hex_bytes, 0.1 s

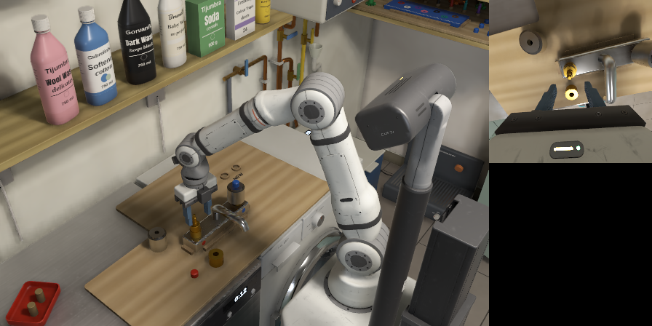R -130 1006 1083, 1 100 0, 74 -1 68, 55. Base. Camera 1147, 0 61 80, 100 0 0

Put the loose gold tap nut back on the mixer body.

73B7F18B6800800800804800800800
